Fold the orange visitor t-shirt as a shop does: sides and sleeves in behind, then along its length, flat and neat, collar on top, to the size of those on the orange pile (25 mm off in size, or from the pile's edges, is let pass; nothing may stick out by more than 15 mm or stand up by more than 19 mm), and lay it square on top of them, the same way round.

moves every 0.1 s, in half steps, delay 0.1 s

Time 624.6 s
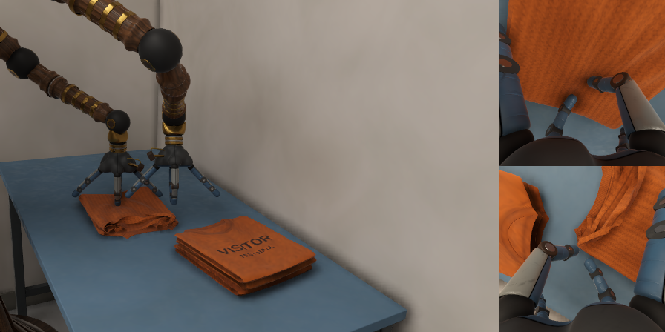C517 R447651630506596471479529593022t500479678i646500658m500520678r354500657e444525564 L393666661500600500522500402038t500529679i646500657m500471679r354500657e301555690

L496504500
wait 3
R477502504502500501500
R459508508506500502500 L496504500
R455512506506500500500
R460512504506500500500
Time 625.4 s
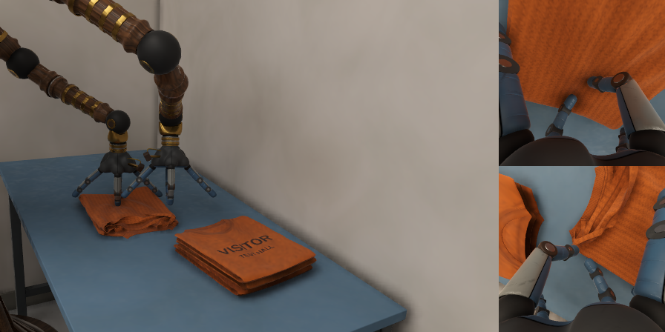C517 R443652631506596473479527594022t500479678i646500658m500520678r354500657e443526563 L393666661500600500522500402038t500529679i646500657m500471679r354500657e301555690

R466512504
R471514502504500501500
R477516498504500501500 Lt500501501
R485518494504500501500
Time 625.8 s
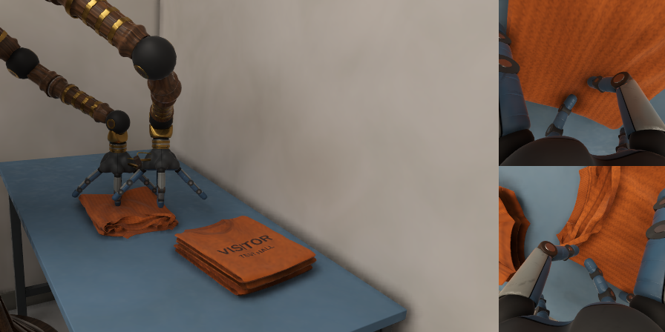C517 R435655632505597477479524595022t500479678i646500658m500520678r354500657e440530562 L393666661500600500522500402038t500529679i646500657m500471679r354500657e301555690

R487522495 L496504499
R488526493501500498500
R491524495501500498500
R493520495
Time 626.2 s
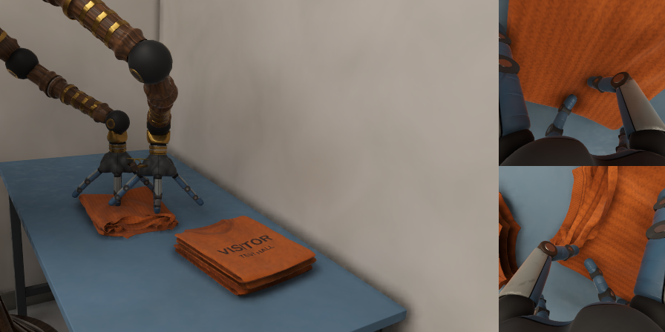C517 R433661631503598479479521595022t500479678i646500658m500520678r354500657e438533560 L393666661500600499522499402038t500528679i646500657m500471679r354500657e300556690

R498512495
R503504493
R507500488 Lt500502501
R508500484499500497500
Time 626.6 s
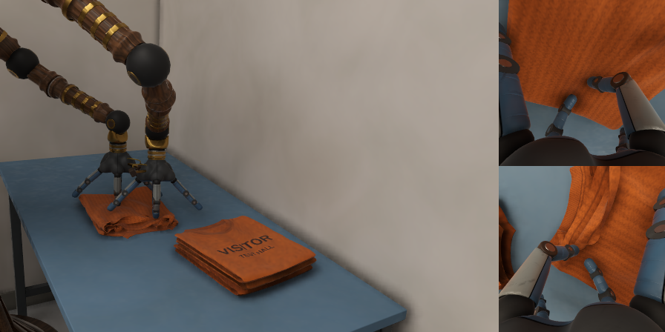C517 R433664630504598479479521595022t500479678i646500658m500520678r354500657e437534560 L393666661500600500522500402037t500528679i646500657m500471679r354500657e301556690

R512500481496500499500
R513498477
R516498476496500499500
R516500476m500500501
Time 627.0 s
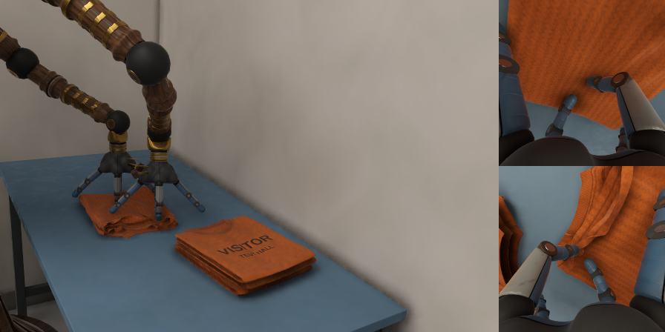C517 R436664626505597477479523595022t500479678i646500658m500521678r354500657e437533558 L393666661500600500522500402038t500528679i646500657m500471679r354500657e301556689

R513500477496500499500 Lt500503502
R513498477496500499500
R513498477496500499500
R516500476e507490498 Lm499500501
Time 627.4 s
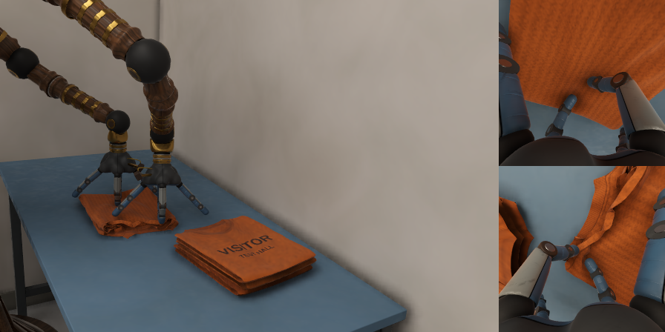C517 R439664621506597475479526594023t500479678i646500658m501522680r354500657e438531557 L393666661500600500522500402038t500528679i646500657m500471679r354500657e301555690

R516500476496500499500m499499499
R516500476
R513500477498500499500m498499499 L496504500t500503501
R513500477498500499500
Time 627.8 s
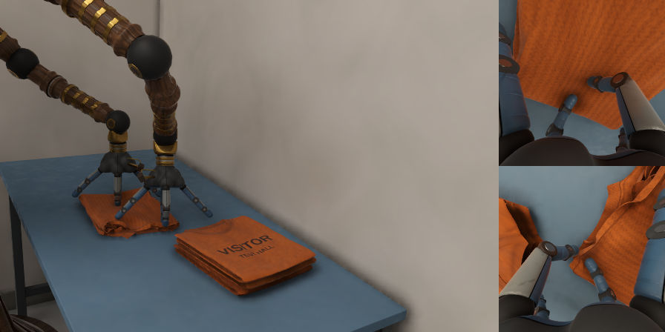C517 R443664615506596473479528594023t500479678i646500658m501522679r354500657e439529555 L393666661500600500522500402037t500528679i646500657m500472679r354500657e301556690

R508500484498500499500 Lm500499500
R507498488498500499500
R503494493
R499490497 Lm500499500
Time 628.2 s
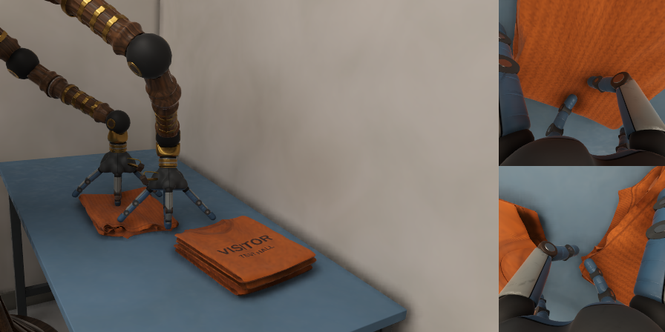C517 R446664612506596472479529593022t500479678i646500658m499520679r354500657e439528554 L393666661500600500522500402038t500529679i646500657m500472679r354500657e301556690

R494480498502500501500
R495470496m501500500
R495464496504500500500 Lm500499500
R494462498
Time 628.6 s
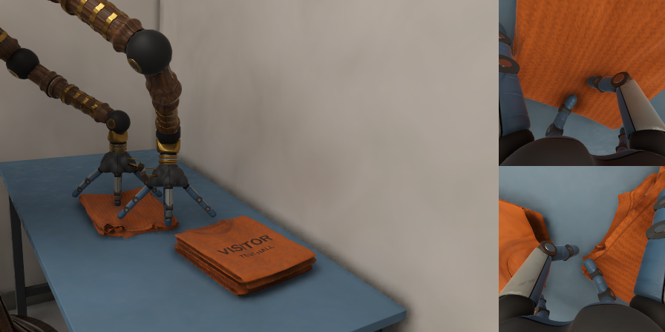C517 R446660611506596473479528594022t500479678i646500658m499520679r354500657e439525551 L393666661500600500522500402038t500529679i646500657m500472679r354500657e301556690

R495476496502500501500
R496492499 Lm500499500
hold
hold
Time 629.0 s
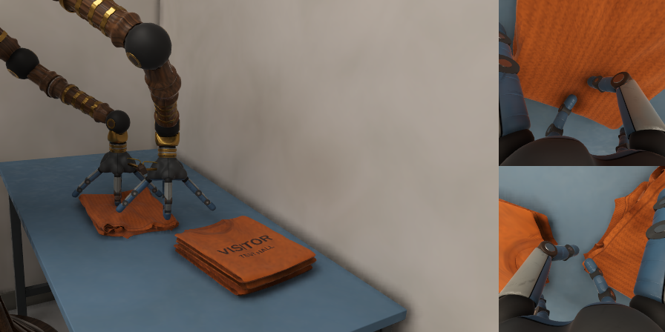C517 R445655611506597475479526594022t500479678i646500658m500520679r354500657e440522548 L393666661500600500522500402038t500529679i646500657m500471679r354500657e301556690

R504496506502500501500t500497500m500504500 L493484495t500506501m500496500
R511492511504500501500t500491500m500509500 L488466491t500507501m500495500
R515490512504500501500t500489500m500511500 L488460487502502501500m500497500
R514490514504500500500 L485462484t500499499
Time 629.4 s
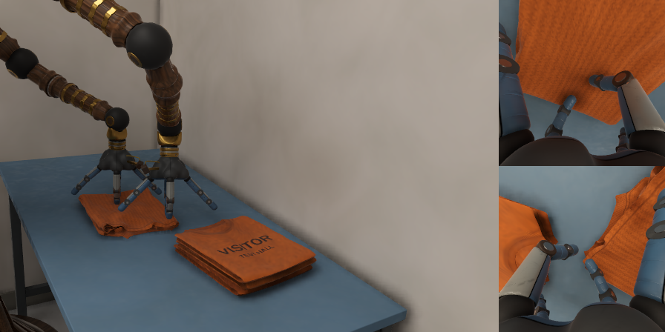C517 R447655612505597476479525594029t500475678i646500658m500524678r354500657e440521548 L392663661500600500522501402046t500534680i646500657m500468679r354500657e299556692

R516490515504500500500 L483468478500504500500e498494510
R520492514504500500500 L478476473499504502500
R523492517504500501500 L473478464499506502500t500499500
R523492519506502502500 L464482454500508500500t500499500
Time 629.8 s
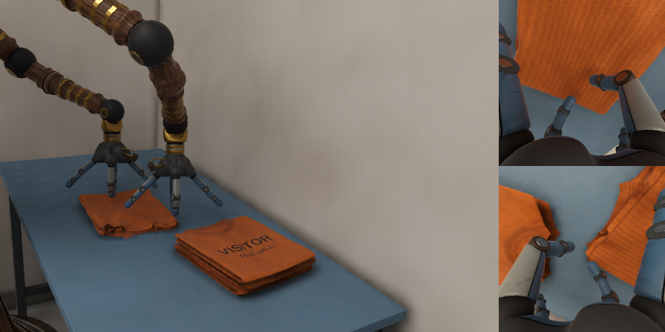C517 R451653616505598479478522595045t500467678i646500658m500532678r354500657e441520549 L389656656499600501519501402047t500533679i646500657m500467679r354500657e297556694

R525492518506502500500 L462482447500510500500e490508498
R525492518506502500500 L461484440499510502500e497506497
R523492517506502500500 L461488438499512502500e499508491
R521494517506502500500 L464490437500512500500e501508485
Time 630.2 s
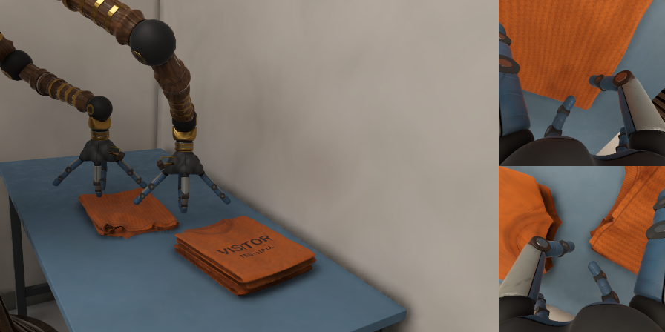C517 R457652620503598483479518596045t500467678i646500658m500532679r354500657e442519550 L381652644500600501512501401046t500532679i646500657m500467679r354500657e293558695

R517494513506502500500 L474492439500512500500e509502482
R509496510506502500500 L483494444499512502500e519500479
R502498505506504500500 L495496447499510502500e524498475
R497498501506504500500 L504498446500510500500e531496469
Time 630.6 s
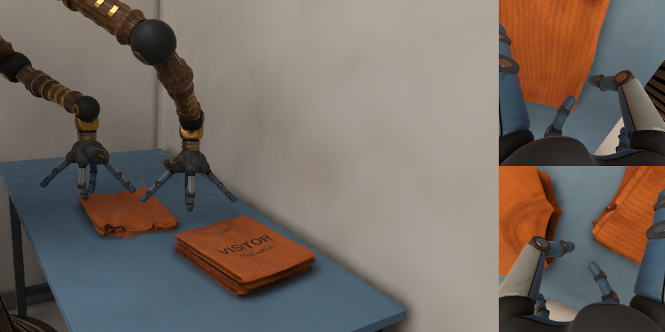C517 R461651624502599487481513597045t500467678i646500658m500532679r354500657e442519550 L376650631499600501502501400046t500532679i646500657m500467679r354500657e293560691

R496496500506504500500 L511500442500512500500e539492466
R496496500506504500500 L515500437500512500500e543490459
R494498500506504500500 L521498433498510499500e546488453
R492498499506504500500 L523498434498510499500e546484451
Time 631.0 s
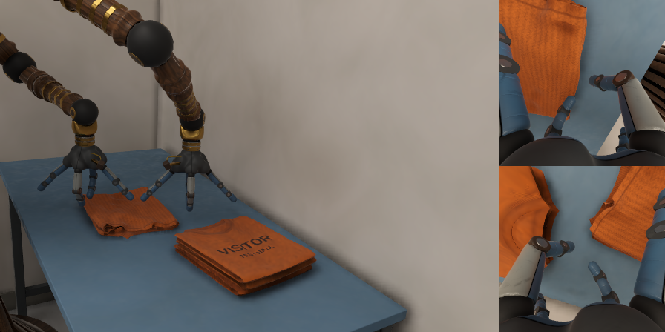C517 R461651624501600491484509598045t500467678i646500658m500532679r354500657e440520547 L378650618499600501494501400046t500532679i646500657m500467679r354500657e301559684

R491498501506504500500 L525498439501508498500e544484451
R491498501506502500500 L525500445501506498500e540484451
R489498500506500500500 L525500452499502497500e535486453
R487500499506498502500 L526500459499498497500e532484455
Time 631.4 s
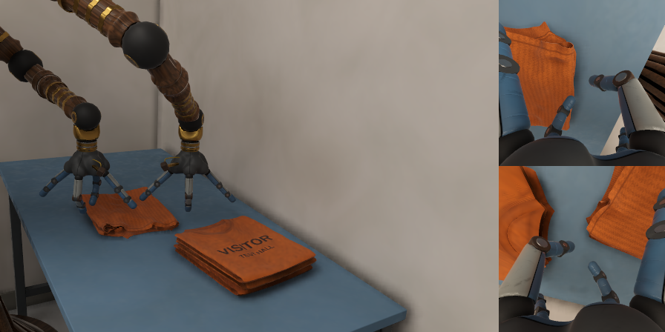C517 R460651625501600496487504599045t500467678i646500658m500532679r354500657e438521544 L384650605498600502488501401046t500532679i646500657m500467679r354500657e311555673

R484504498506496502500 L529502464501496498500
R482506497506496500500 L532504467503494499500
R481506495506494500500 L530508473503492497500
R479506494504492500500 L527508480503490497500
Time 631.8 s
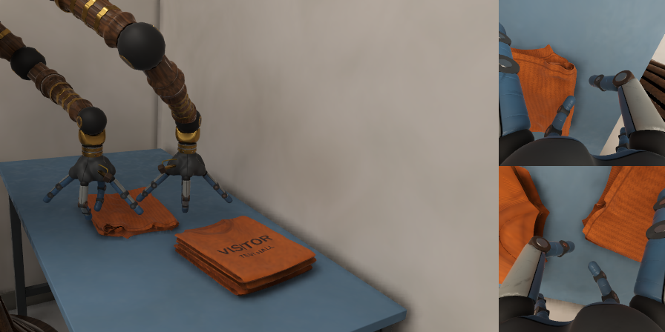C517 R457652625500600501484499599045t500467678i646500658m500532679r354500657e436522541 L392651596498600502490502400046t500532679i646500657m500467679r354500657e318551662

R481506493504492500500 L520506493503490497500
R482504495504492501500 L512506502503492499500
R483504494504492501500 L510508508501492498500
R483504494504490501500 L511508506501490498500
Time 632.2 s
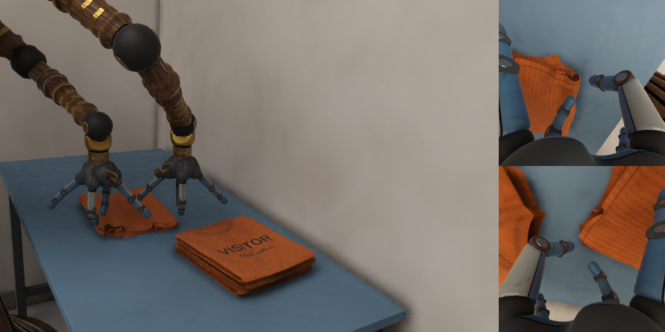C517 R453654623499600504478496598045t500467678i646500658m500532679r354500657e434522539 L397654594498600505498505400046t500532679i646500657m500467679r354500657e322549654

R484504492502490501500 L508508507503490499500
R484504492502488501500 L508508507503490499500
R482504491502488501500 L510508508503488499500
R484504492502488501500 L510508508503488499500
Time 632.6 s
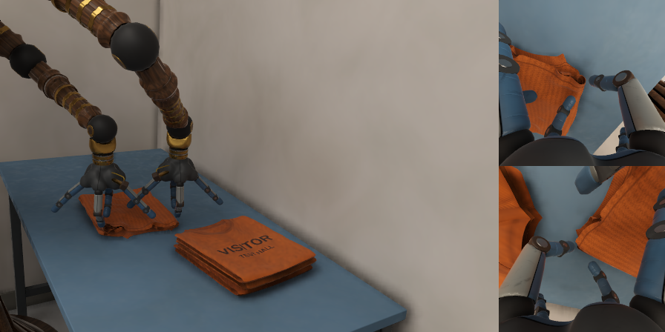C517 R450656622498600506469494595045t500467678i646500658m500532679r354500657e434521537 L400656596498600506507506400046t500532679i646500657m500467679r354500657e323548650

L504504506503492499500
R496498499 L499500502
hold
hold
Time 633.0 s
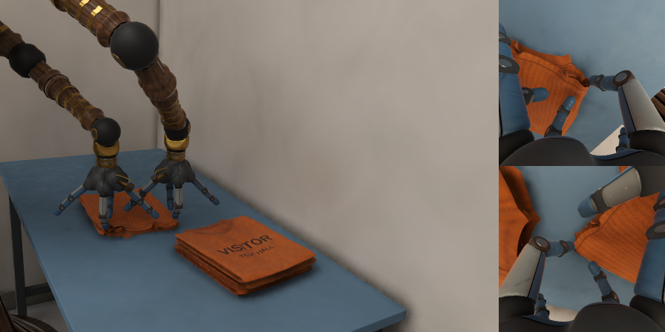C517 R448656621497600507465493593045t500467678i646500658m500532679r354500657e434521537 L401657597498600508512508401046t500532679i646500657m500467679r354500657e323548648

R496504499503500499500 L497502501503498499500t500503500m500498500
R496510499 L499508504503496499500
R498512499504502501500 L499508504503494499500m500498500
R498512499504502501500 L499508504503496499500
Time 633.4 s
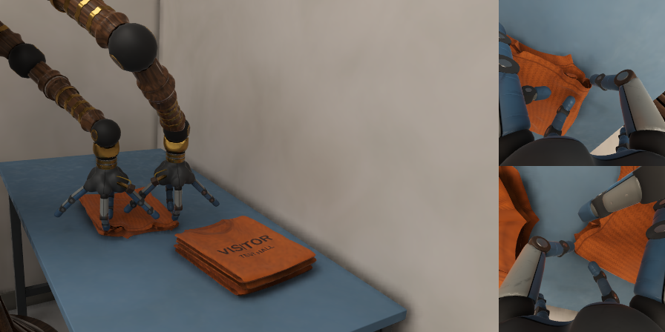C517 R448658621497600508466491593045t500467678i646500658m500532679r354500657e433522536 L402659598498600509515509402050t500535679i646500657m500465679r354500657e324548647

R496514499 L497510501503498499500
R496512499 L497510501503498499500
R498512499502500501500 L497510501
R498512499 L497510501
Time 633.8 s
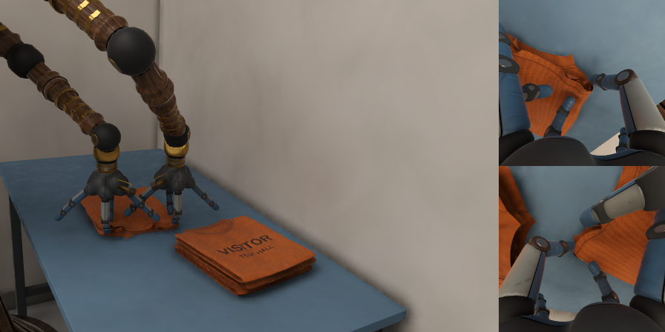C517 R448661621497600509466490593045t500467678i646500658m500532679r354500657e432524536 L402661598498599511516511402051t500535679i646500657m500465679r354500657e324548644

R498512499 L497512501
R496512499 L497512501
R496512499 L497512501
R498510499 L496510500
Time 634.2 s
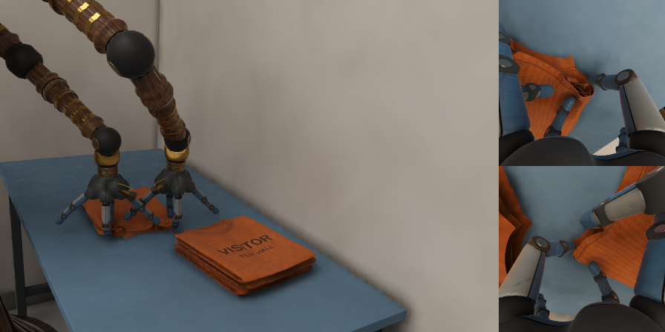C517 R448664621496599510466489593045t500467678i646500658m500532678r354500657e431526537 L402664599498599511516511402051t500535679i646500657m500465679r354500657e324548642

R498504499 L496504500
Rm500501501
hold
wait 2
R498500499 L496500499m500499501
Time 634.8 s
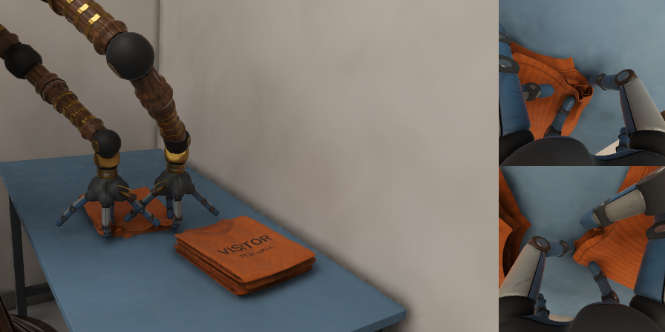C517 R448666621496599510466489593045t500467678i646500658m500532679r354500657e431527538 L402666599499599511516511402051t500535679i646500657m500465678r354500657e324548640

R498502499 L496502499
R496504500m499501500
R496504500 L497500501
hold
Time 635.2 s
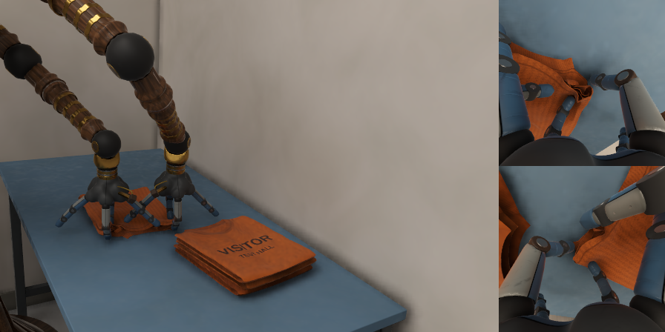C517 R448666621496599510466489593045t500467678i646500658m500531678r354500657e431527538 L402666599499599511516511402051t500535679i646500657m500465679r354500657e324548640

R498500499 L496500500
R498502499m500502501 Lm501499500
hold
L496500500
R498502499m500503502
hold
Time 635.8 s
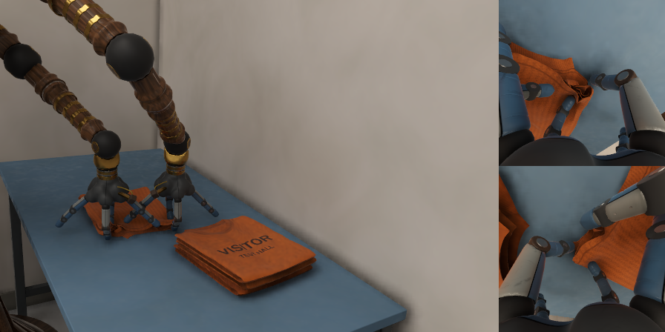C517 R448667621496599510466489593044t500467678i646500658m500531678r354500657e431528538 L402667599499599511516511402050t500535679i646500657m500465678r354500657e324548639

Rm499503502 L498500499m500498501
Rm499504502
hold
L496500500
Rm499505502
Rt500501500m499502502 Lt500499500m500500501
Rt500506500m500495501 Lt500493500m500506500
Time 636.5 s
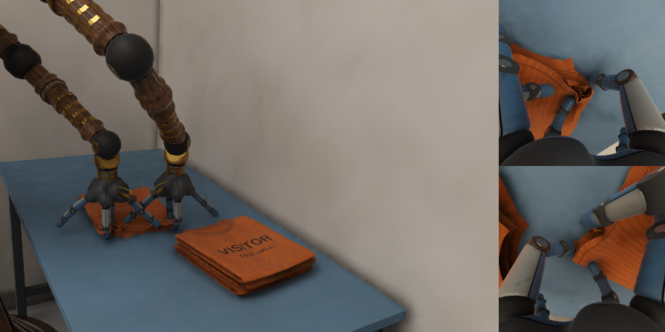C517 R448667621496599510466489593044t500467678i646500658m500531678r354500657e431528538 L402667599499599511516511402051t500535679i646500657m500465679r354500657e324548639

Rt500511501m500489501 Lt500489500m500511500
Rt500511500m500489500 Lt500488500m500512500
R499504497t500505499m500495498 Lt500488500m500513500
Rt500514492i497500503m500479488r503500503 Lt500496498m500506497r500500501
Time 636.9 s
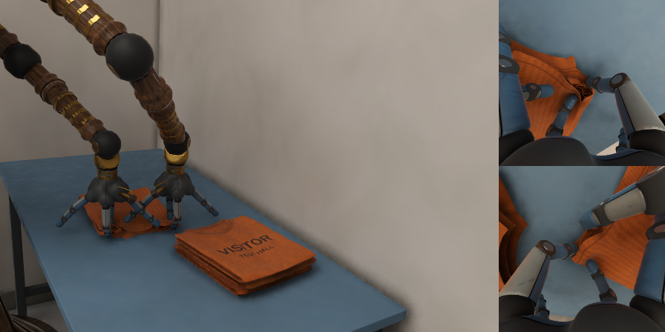C517 R448667622496599511466489593026t500477679i646500658m500523679r354500657e431528538 L402666599499599511516511402032t500525679i646500657m500473679r354500657e324548639

Rt500523486i493500506m500466478r507500506 Lt500485492i497500503m500523488r504500504
Rt500525484i493500506m500464475r509500508 Lt500476485i493500506m500536476r508500506
Rt500517488i492500506m499474481r508500506 Lt500475484i491500508m500536475r508500506
R496500499t500518488i492500506r508500506 L496500500t500481487i492500506m500528478r508500506
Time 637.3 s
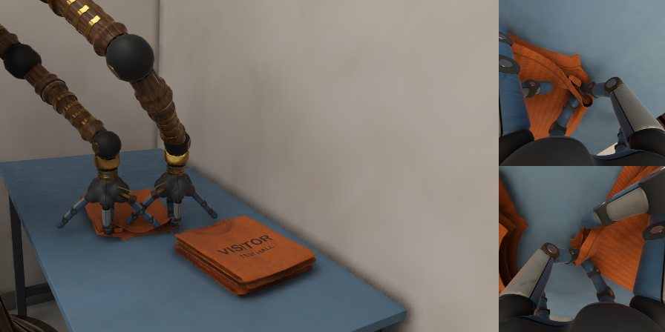C517 R448667621496599510466489593000t500488674i639500663m501508671r361500664e431528539 L402667599498599511516511402002t500510674i642500662m500489673r360500662e324548639

R496502499i492500506r508500506 Li492500506r508500506
Ri492500505r508500505 L496500499i493500505r508500505
Rt500519487i492500505r506500504 L496502499r508500505
R498504499m499474480 Lr508500505
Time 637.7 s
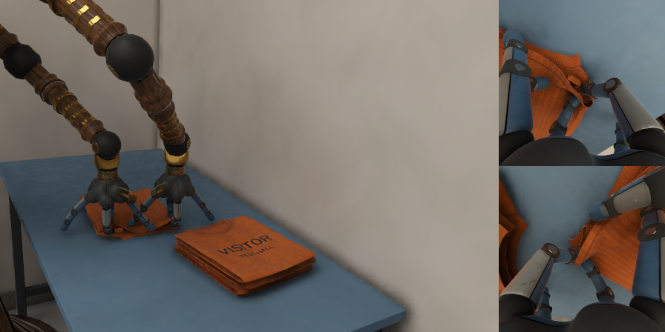C517 R448667621496599510466489593000t500488674i631500670m501508672r370500670e431528539 L402667599499599511516511402001t500510674i629500671m500489673r368500668e324548639

Ri494500503r505500503 Li501500499r508500505
R496502499i495500503r504500502 L496502500r509500505
Ri495500502 Lr508500504
Ri496500502m499475481r502500501 Lr506500503
